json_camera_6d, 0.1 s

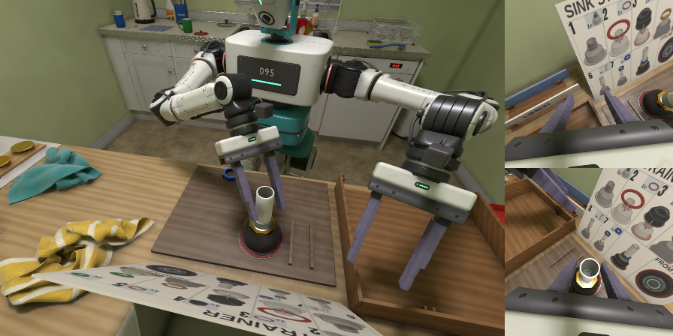R 32 88 503, 28 95 11, -88 30 -37, 58. L 212 167 394, -32 93 18, -85 -37 39, 74. Base. Camera 1357, 3 -75 -66
{"right": {"position": [0.032, 0.088, 0.503], "rotation": [0.385, -0.001, -0.923, -0.881, 0.299, -0.368], "gripper": 0.058}, "left": {"position": [0.212, 0.167, 0.394], "rotation": [-0.425, 0.031, -0.905, -0.846, -0.368, 0.385], "gripper": 0.074}, "base": [0.000, 0.000, 0.000]}

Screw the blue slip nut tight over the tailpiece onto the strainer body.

{"right": {"position": [0.026, 0.062, 0.498], "rotation": [0.385, 0.001, -0.923, -0.881, 0.299, -0.367], "gripper": 0.058}, "left": {"position": [0.212, 0.166, 0.394], "rotation": [-0.425, 0.031, -0.905, -0.846, -0.368, 0.385], "gripper": 0.074}, "base": [0.000, 0.000, 0.000]}
